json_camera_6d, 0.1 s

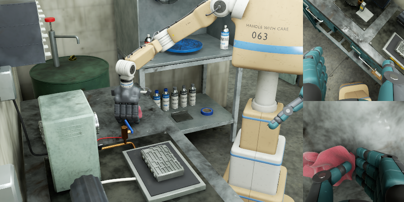R -111 81 1693, 3 87 49, -12 49 -87, 11, tips 0 -19 179, 43 18 183, 14 18 183, -14 18 183, -43 18 183. L 491 107 1106, -39 92 0, -87 -37 33, 156, tips 0 97 180, 43 -93 183, 14 -93 183, -14 -93 183, -43 -93 183. Camera 837, -2 -90 -44
{"right": {"position": [-0.111, 0.081, 1.693], "rotation": [0.992, 0.037, -0.120, -0.123, 0.486, -0.865], "gripper": 0.011, "thumb": [0.000, -0.019, 0.179], "index": [0.043, 0.018, 0.183], "middle": [0.014, 0.018, 0.183], "ring": [-0.014, 0.018, 0.183], "little": [-0.043, 0.018, 0.183]}, "left": {"position": [0.491, 0.107, 1.106], "rotation": [-0.301, -0.125, -0.945, -0.870, -0.369, 0.326], "gripper": 0.156, "thumb": [0.000, 0.097, 0.180], "index": [0.043, -0.093, 0.183], "middle": [0.014, -0.093, 0.183], "ring": [-0.014, -0.093, 0.183], "little": [-0.043, -0.093, 0.183]}}

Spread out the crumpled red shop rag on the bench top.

{"right": {"position": [-0.111, 0.082, 1.695], "rotation": [0.992, 0.040, -0.120, -0.124, 0.490, -0.863], "gripper": 0.000, "thumb": [0.000, -0.001, 0.171], "index": [0.043, 0.010, 0.181], "middle": [0.014, 0.010, 0.181], "ring": [-0.014, 0.010, 0.181], "little": [-0.043, 0.010, 0.181]}, "left": {"position": [0.491, 0.107, 1.106], "rotation": [-0.301, -0.126, -0.945, -0.870, -0.369, 0.326], "gripper": 0.156, "thumb": [0.000, 0.097, 0.180], "index": [0.043, -0.093, 0.183], "middle": [0.014, -0.093, 0.183], "ring": [-0.014, -0.093, 0.183], "little": [-0.043, -0.093, 0.183]}}
